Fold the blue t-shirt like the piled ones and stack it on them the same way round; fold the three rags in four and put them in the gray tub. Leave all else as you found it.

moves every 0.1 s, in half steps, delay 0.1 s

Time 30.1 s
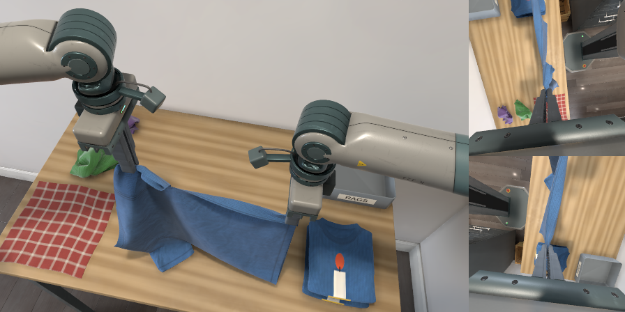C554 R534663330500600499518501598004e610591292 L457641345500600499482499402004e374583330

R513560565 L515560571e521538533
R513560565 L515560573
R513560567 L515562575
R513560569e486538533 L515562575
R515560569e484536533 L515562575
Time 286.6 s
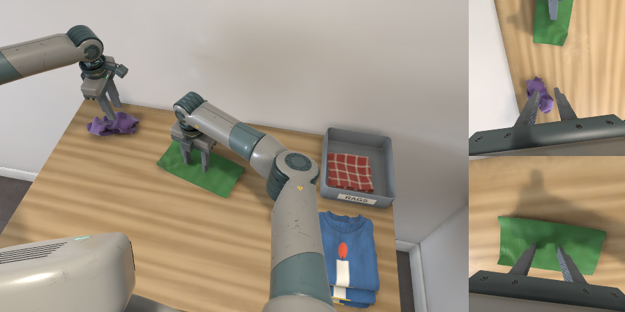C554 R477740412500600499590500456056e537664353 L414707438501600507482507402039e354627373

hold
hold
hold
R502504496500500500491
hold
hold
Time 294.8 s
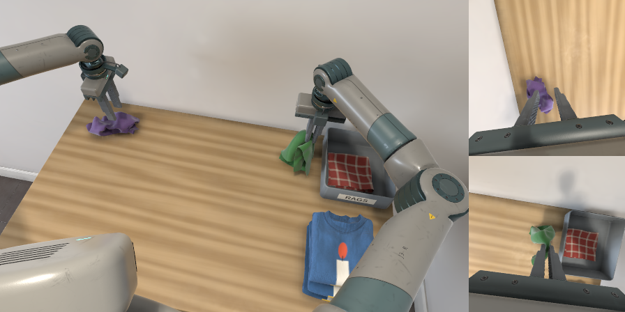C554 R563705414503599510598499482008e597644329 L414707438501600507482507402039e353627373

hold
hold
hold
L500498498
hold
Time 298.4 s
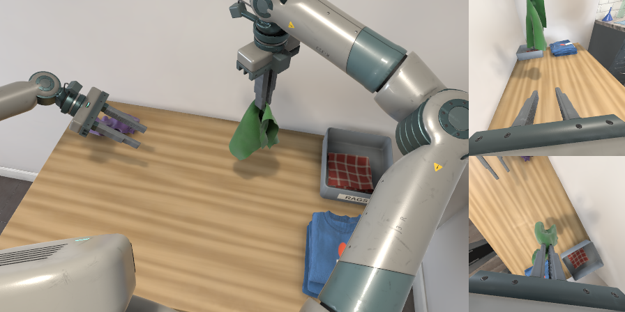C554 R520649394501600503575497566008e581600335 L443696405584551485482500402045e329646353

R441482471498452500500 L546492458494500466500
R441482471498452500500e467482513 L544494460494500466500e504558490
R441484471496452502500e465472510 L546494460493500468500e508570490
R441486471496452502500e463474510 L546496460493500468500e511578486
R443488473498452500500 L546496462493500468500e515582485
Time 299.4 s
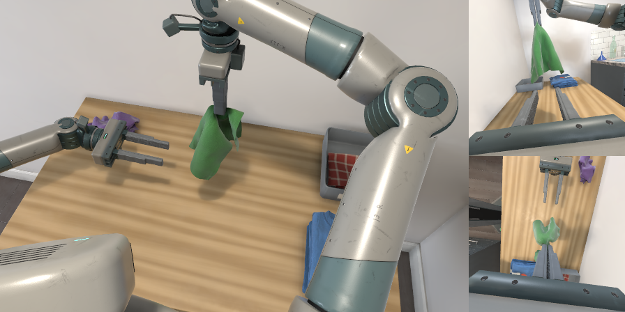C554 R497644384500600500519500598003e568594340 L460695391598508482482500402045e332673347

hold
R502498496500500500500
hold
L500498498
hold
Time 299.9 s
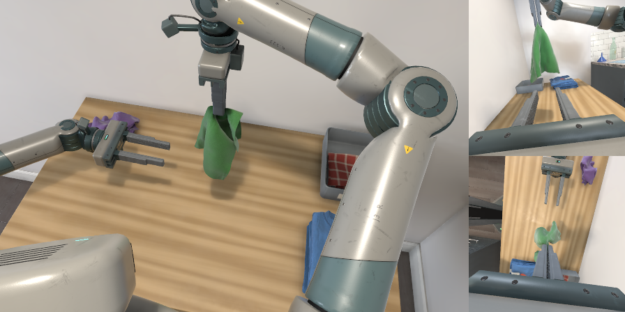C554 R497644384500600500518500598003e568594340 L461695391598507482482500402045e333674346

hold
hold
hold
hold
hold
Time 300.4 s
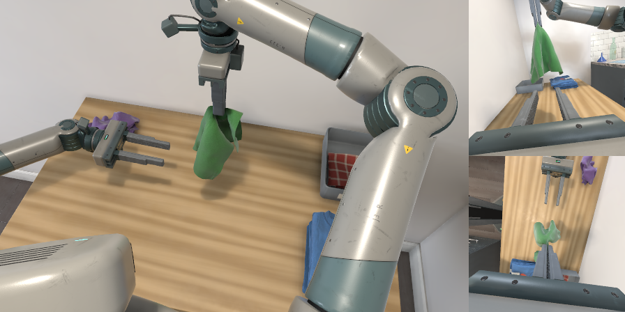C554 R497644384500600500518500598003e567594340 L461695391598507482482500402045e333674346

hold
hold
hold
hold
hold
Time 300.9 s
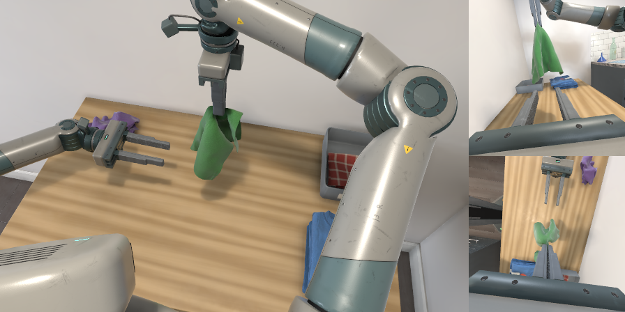C554 R497644384500600500518500598003e568594340 L461695391598507482482500402045e333674346

hold
hold
hold
hold
hold
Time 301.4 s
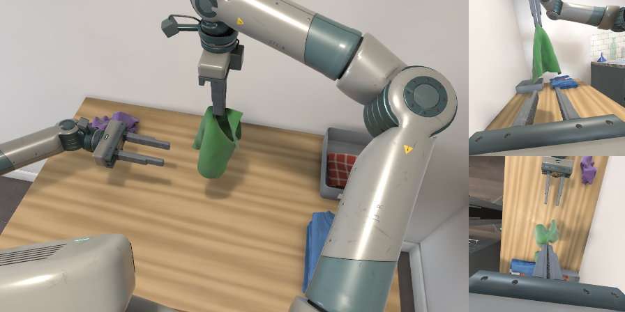C554 R497644384500600500518500598003e568594340 L461695391598507482482500402045e333674346

hold
hold
hold
hold
hold
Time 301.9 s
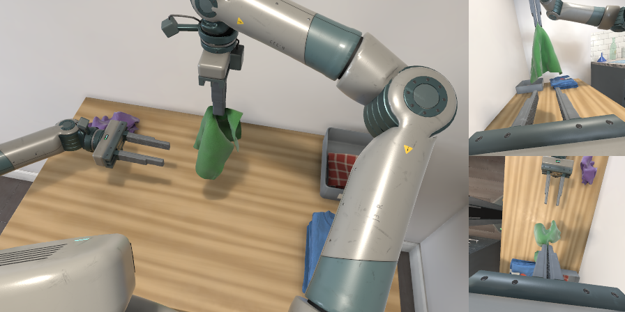C554 R497644384500600500518500598003e568594340 L461695391598507482482500402045e333674346

hold
hold
hold
hold
hold
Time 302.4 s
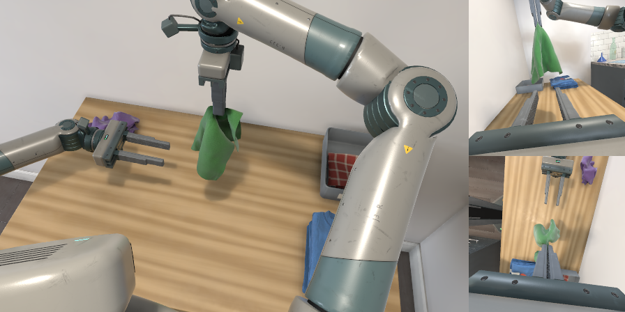C554 R497644384500600500518500598003e568594340 L461695391598507482482500402045e333674346

hold
hold
hold
hold
hold
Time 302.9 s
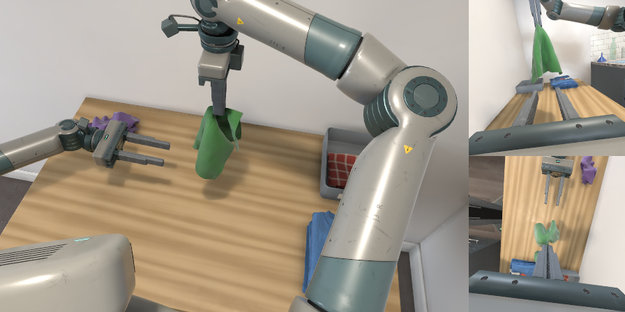C554 R497644384500600500518500598003e568594340 L461695391598507482482500402045e333674346

hold
hold
hold
hold
hold
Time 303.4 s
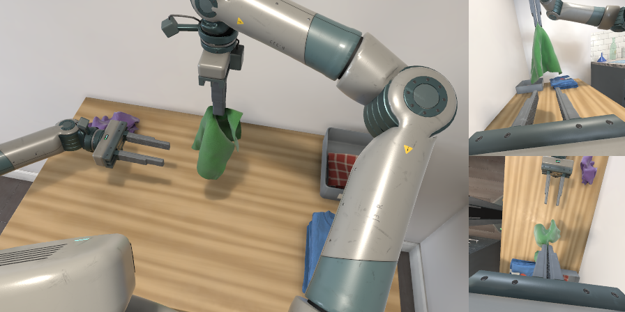C554 R497644384500600500518500598003e568594340 L461695391598507482482500402045e333674346

hold
hold
hold
hold
hold
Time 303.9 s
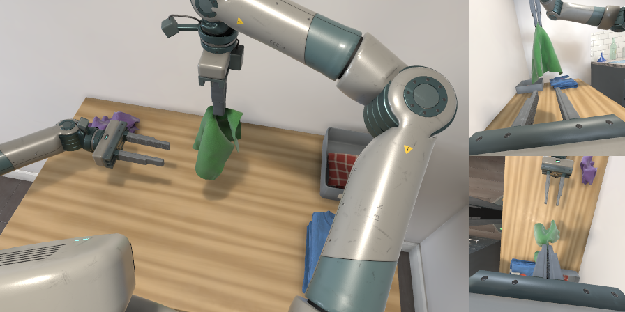C554 R497644384500600500518500598003e568594340 L461695391598507482482500402045e333674346

hold
hold
hold
hold
hold
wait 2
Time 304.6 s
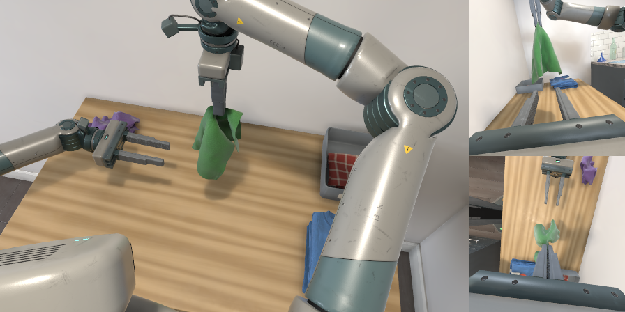C554 R497644384500600500518500598003e568594340 L461695391598507482482500402045e333674346

hold
hold
hold
hold
L518500503500496496500e512524499
L534502510500490492500e522546495
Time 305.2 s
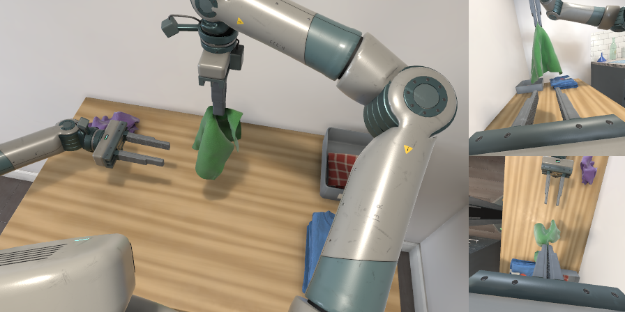C554 R497644384500600500518500598003e568594340 L461695391598507482482500402045e333674346

L545506514499486488500e534566492
L547504518499486488500e539572490
L547506518499486488500e543576486
L549504518499486488497e545578484
L549506518499484486500e549578482
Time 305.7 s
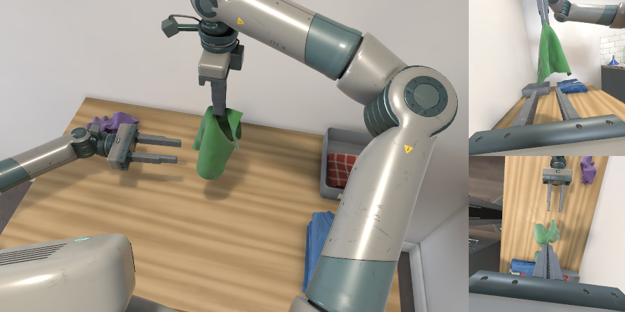C554 R497644384500600500518500598003e568594340 L470696394600499491491500400043e338686344

L547506518499484486500e551578480
L547506518499484486500e555578478
L545504518499486488500e557574477
L534502512500490492500
L518500505500494496500
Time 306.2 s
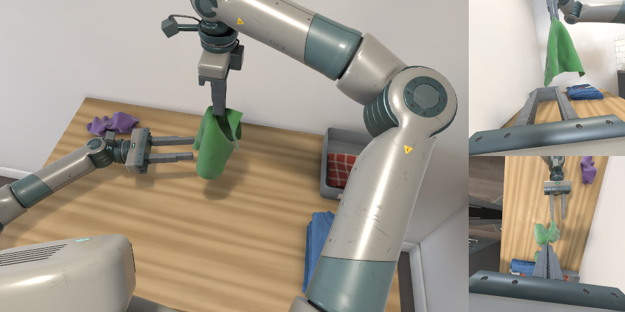C554 R497644384500600500518500598003e567594340 L479698399599489501501500400042e349702340

hold
hold
hold
L514496497e516512503
L526492497500500500497e528520503
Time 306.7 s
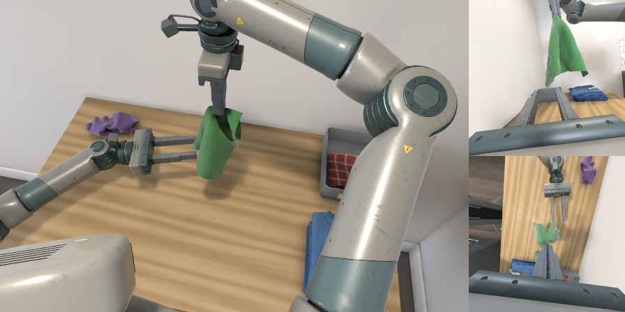C554 R497644384500600500518500598003e567594340 L480698400599488503503500400042e351705339

L536490496e536520508
L540490498e534512512
L540490498e529506515
L540492498500500500496e527504519
L538490498e527502519
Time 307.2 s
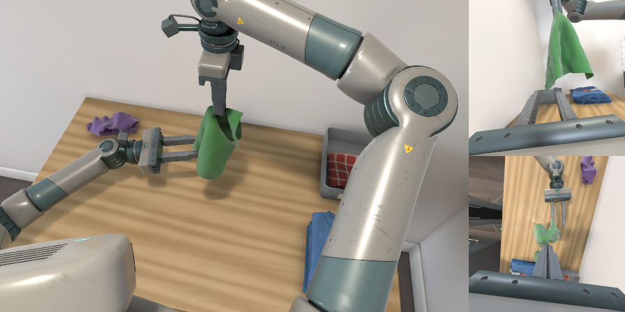C554 R497644384500600500518500598003e567594340 L487696400599488503503500400035e357708340

L538490496e527502519
L540490496e527502519
L538492496e527502517
L528494495e519500513
hold
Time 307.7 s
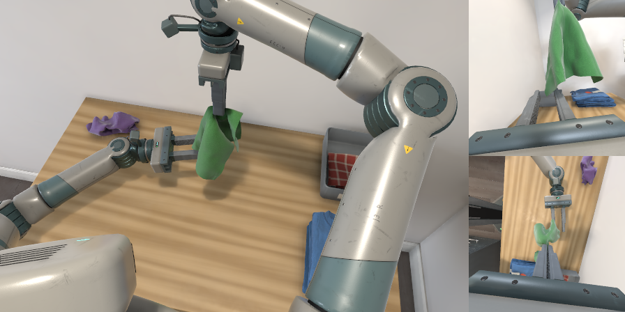C554 R497644384500600500518500598003e567594340 L495695400599488503503500400035e362708344

hold
hold
hold
L500498498502500500490
hold
hold
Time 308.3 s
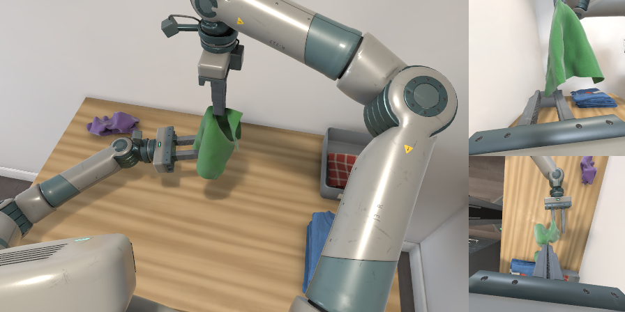C554 R497644384500600500518500598003e567594340 L496695399599488503503500400025e363708345

hold
L502498498500500500492
hold
L502496498500500500491
hold
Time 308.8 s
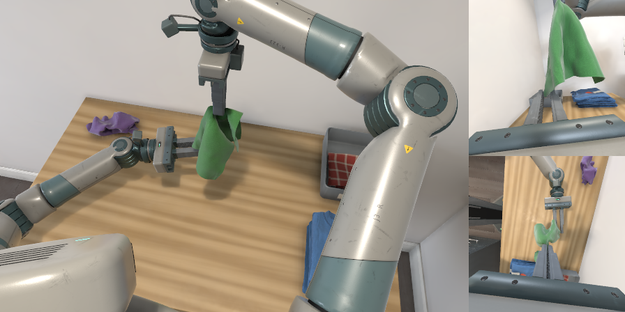C554 R497644384500600500518500598003e567594340 L496695400599488503503500400006e363708345

L500498498500500500503
hold
L500498498500500500495
hold
hold
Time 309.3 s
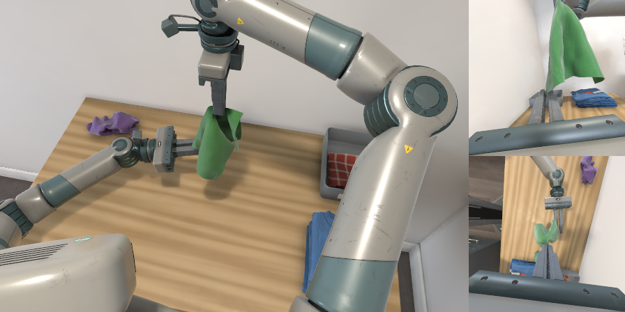C554 R497644384500600500518500598003e567594340 L496695400599488503503500400009e363708345

hold
hold
hold
hold
hold
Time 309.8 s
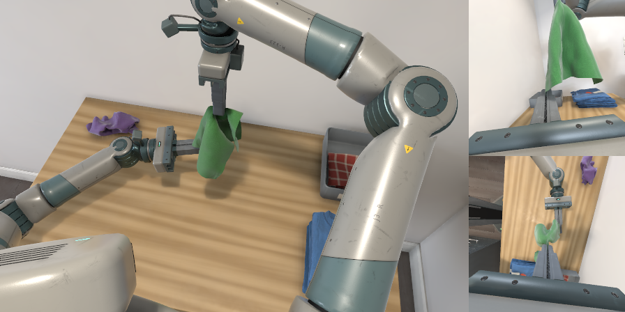C554 R497644384500600500518500598003e567594340 L496695400599488503503500400002e363708345

hold
R500498498 L484496497500502510500
R500500498 L466494498501504518500
R498500498 L450488498501504526500
R498502498 L446486498501506528500
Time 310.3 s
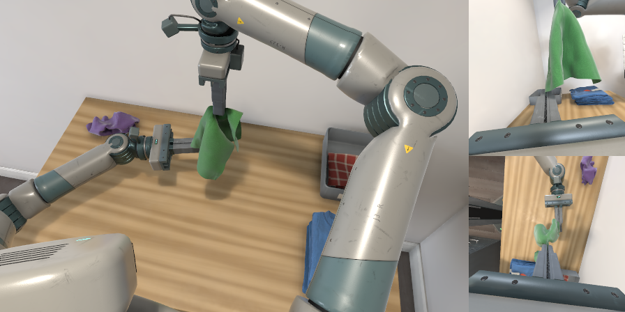C554 R497644384500600500518500598003e567594340 L493694400600493502502500400002e360705346

R498504498 L446480496501506530500
R498506498 L446478496501506530500e440398533
R498506498 L446476494501506530500e445398530
R496508498 L444474493503506530500e451400524
R492508498502500504500 L444468493503508532500e457398522
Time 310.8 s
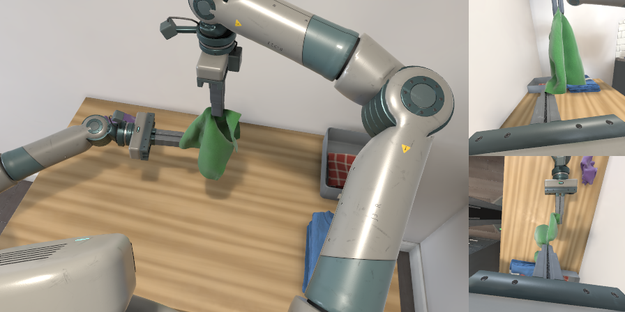C554 R496645384500600500518500598003e567595340 L482691399599514498498500400002e345685352

R490512498504500508500 L442464493504508536500
R488514499503500512500 L440460491504508540500
R488518499503500514500 L440456489504508542500
R484522501503500516500 L438452489504508544500
R482526501503500516500 L440448489504508542500
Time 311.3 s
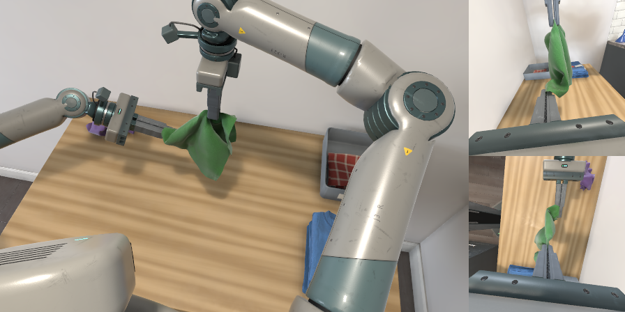C554 R493649385493600501518500598003e569598341 L469683398591540493492501400002e337663356

R480528501503500516500 L442444489504508542500
R480528501503500516500 L447444488504508542500
R478530499505500518500 L451442486506506542500
R478530501505500522500 L455442486506506542500
R476532501505500526500 L457440486508506542500
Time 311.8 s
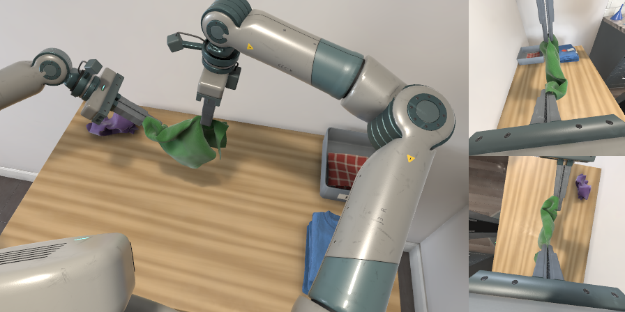C554 R489655385481598504518500598003e573605341 L457672396575566491488500401002e335647359

R474534501505500528500 L459438486508506542500
R472538499507500528500 L461438486508506542500e539426532
R470538499507500528500 L463440486506504542500
R468536499507500526500 L464442488506504542500
R468534499505500526500 L464446490506504542500
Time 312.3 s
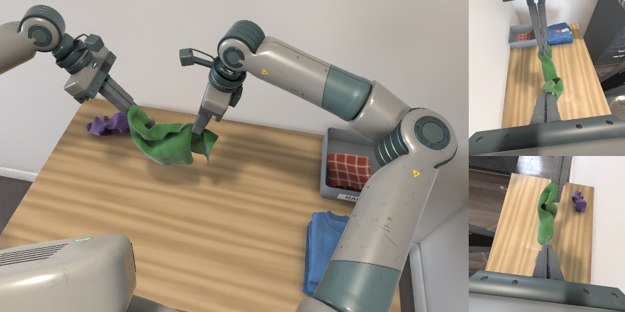C554 R483663386463593507518500598003e580616340 L449660393551585492484500401002e341632364

R466534498505500528500 L468450491508504540500
R462534500507500530500 L470456491508502536500
R464530500507500530500 L472458493508500534500
R468526501507500528509 L474458493507500532500
R478518497507500526500 L476462493507500532500
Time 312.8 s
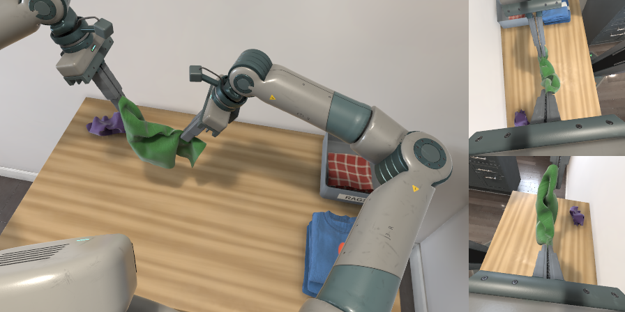C554 R475670386445583510518500598003e585630339 L442650392526596496482500402002e349620369

R488514497505500524521 L478466493506500534500e544438512
R496508496505500522500 L482474495506500534500e542430506
R500506496505500520511 L484478495507500532500e538426500
R502506494505500520500 L490488496505500522500e528450499
R502506494505500520500 L494492498
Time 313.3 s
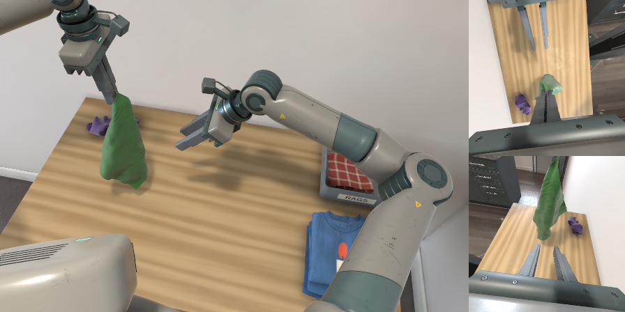C554 R473673386432572513518500598035e589641335 L438645391503600499482500402002e357607371

R502506494505502522500
R504508494505504522500
R506510492507506524500
R509512488507506524503
R513512485507506524500
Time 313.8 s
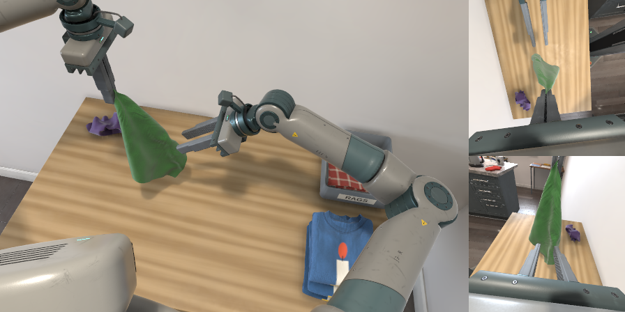C554 R474675385422560517521499598037e595651329 L437644391500600500482500402002e359603371

R515512483507506524500
R517514481507506524500e532554445
R519516479507508526500
R523516477507508526500
R523518473507506526500
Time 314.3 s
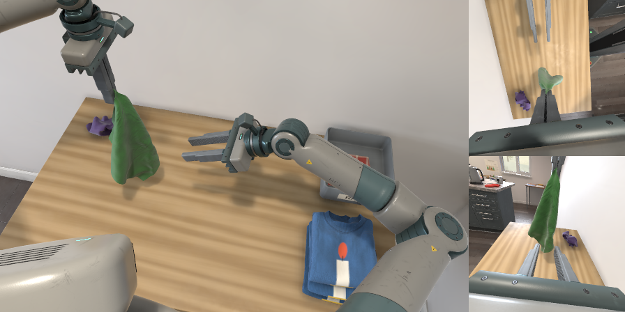C554 R477678382413544523525499597038e602663319 L437644391500600500482500402002e359603371

R527520471507506524500
R527520469507506524503
R529522469507508524500
R529520469507506524500
R523516477505504518500
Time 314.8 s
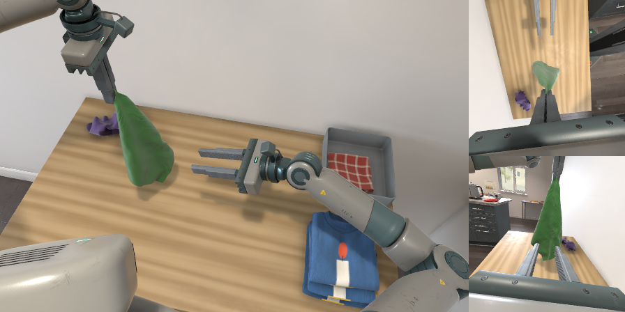C554 R483683377408527529530500595041e608676304 L437644391500600500482500402002e359603371

R513506487504502510500
hold
R498498498
hold
hold
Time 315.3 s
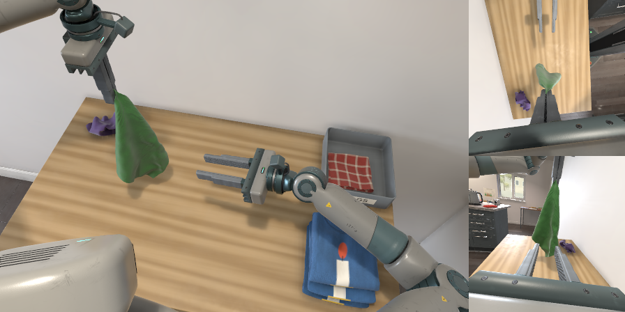C554 R485684375407521531532500595041e609682296 L437644391500600500482500402002e359603371

hold
hold
R498498498
hold
hold
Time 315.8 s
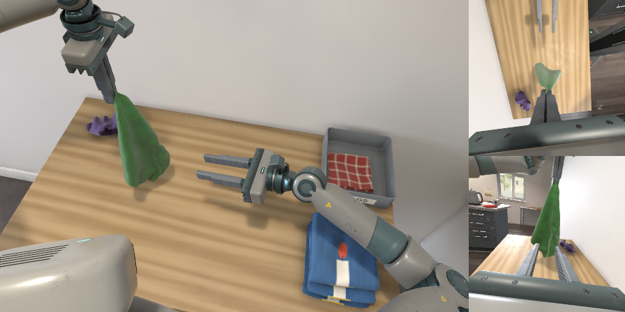C554 R485684375407521531532500595041e609682296 L437644391500600500482500402002e359603371

R498498498
hold
hold
hold
hold
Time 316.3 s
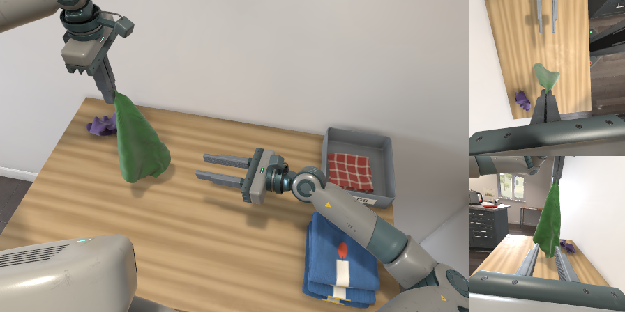C554 R485684375407521531532500595041e609682296 L437644391500600500482500402002e359603371

hold
hold
hold
hold
hold
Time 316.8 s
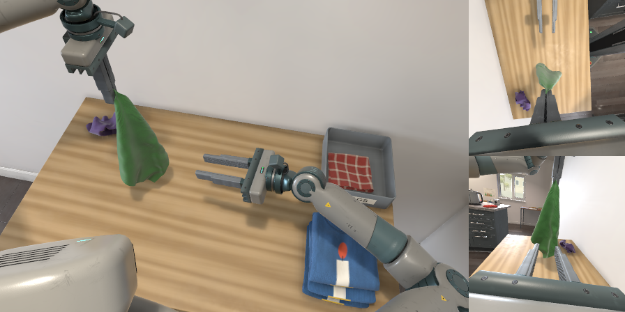C554 R485684375407521531532500595041e609682296 L437644391500600500482500402002e359603371

hold
hold
hold
hold
hold
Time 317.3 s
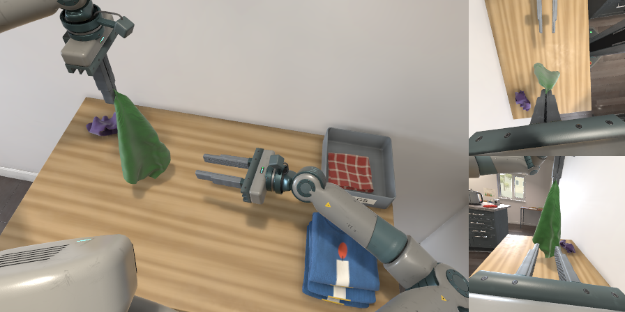C554 R485684375407521531532500595041e609682296 L437644391500600500482500402002e359603371

hold
hold
hold
hold
hold
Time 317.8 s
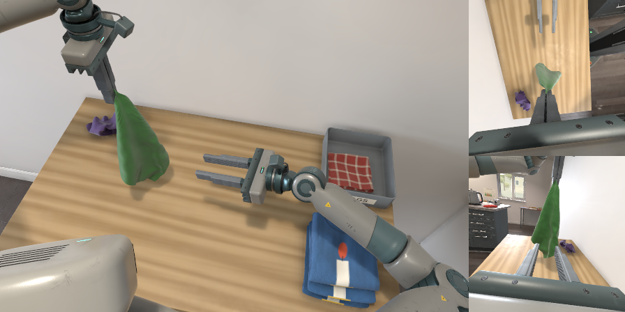C554 R485684375407521531532500595041e609682296 L437644391500600500482500402002e359603371

hold
hold
hold
hold
hold
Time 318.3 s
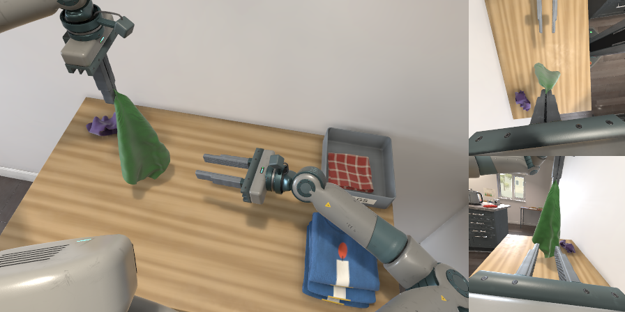C554 R485684375407521531532500595041e609682296 L437644391500600500482500402002e359603371

hold
hold
hold
hold
hold
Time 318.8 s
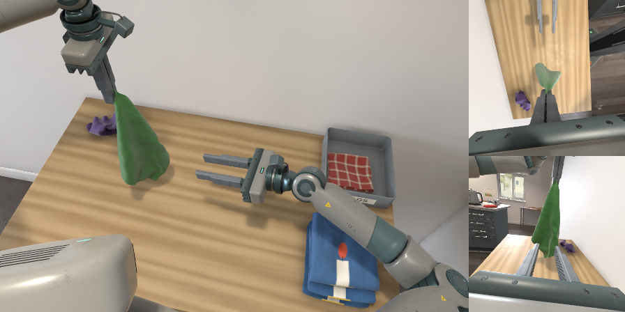C554 R485684375407521531532500595041e609682296 L437644391500600500482500402002e359603371

hold
hold
hold
hold
hold
hold
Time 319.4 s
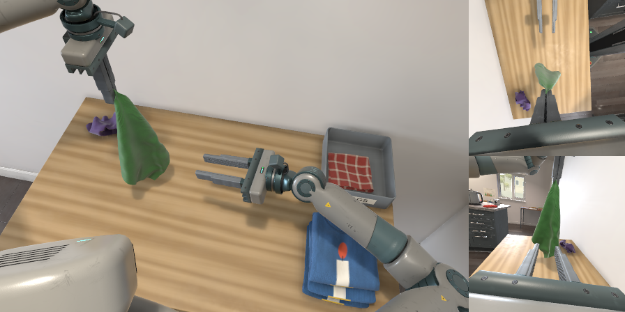C554 R485684375407521531532500595041e609682296 L437644391500600500482500402002e359603371

hold
hold
L498500502506506510500e516484503
L498502508513512519500e528462499
L497502514517516527500e538446498
L499502514519518529500e540438494
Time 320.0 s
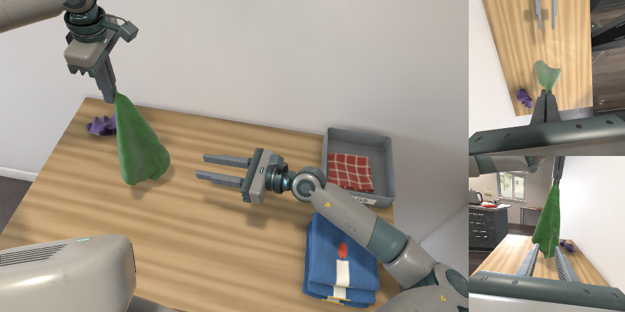C554 R485684375407521531532500595041e609682296 L437645392494600504478503402002e360601371

L497500516521518529500e542440494
L497500516521518529500e541438490
L495500518521518529500e544442490
L495500518521518529500e547440486
L497500518521518529500e549442486
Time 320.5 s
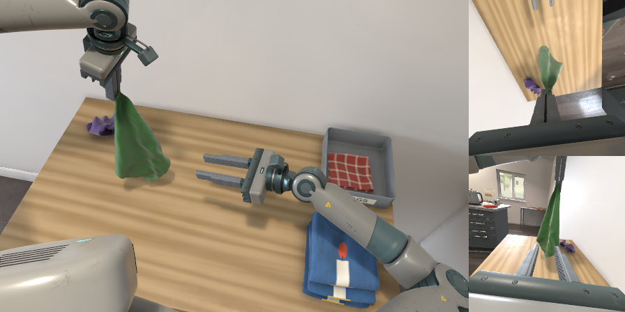C554 R485684375407521531532500595041e609682296 L436645396475595520465510407002e369588369

L497498516521518529500e551440482
L497498516519518529500e553442482
L497498516519518529500e555444480
L499498518519518529500e555458488
L499498518521518529500e554470494
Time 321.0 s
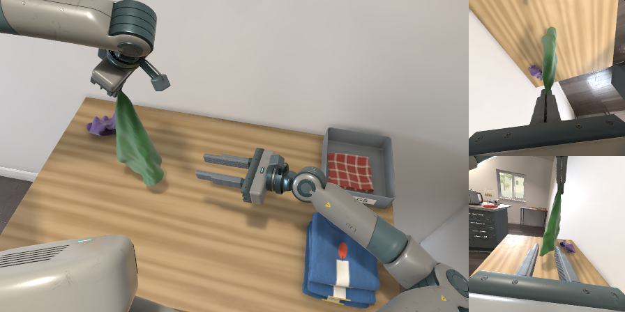C554 R485684375407521531532500595041e609682296 L436646400459584536450513414002e379575366

L499498516521518529500e556470493
R498498498 L499496516521518529500e559464487
L499496516521518527500e559468487
L501494516519518527500
L501496516519518529500
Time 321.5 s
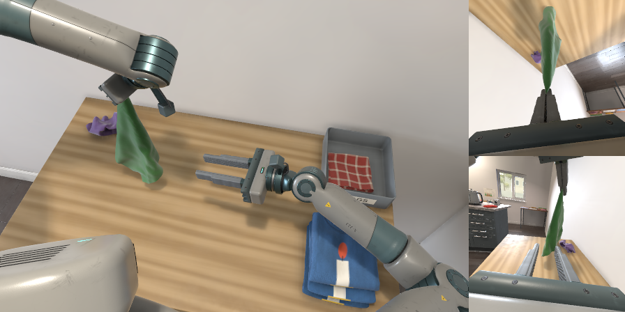C554 R485684375407521531532500595041e609682296 L436645404449567553437512423002e391568363

L501496518519518529500
L501496518521518529500
L501496516521518529500
L501496514521518529500
L501494514519518529500
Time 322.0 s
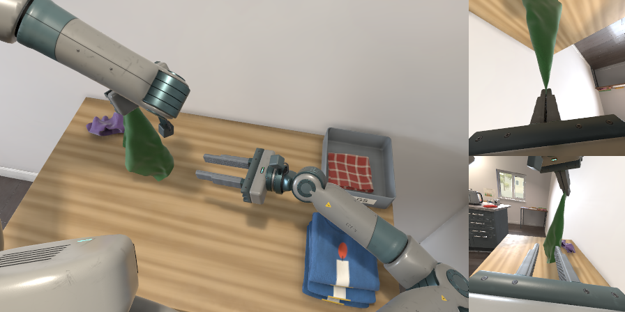C554 R485684375407521531532500595041e609682296 L436645408444548568426507434002e402566364

L503494514519518529500
L503494514519516527500
L504498510513512519500
hold
L498498500
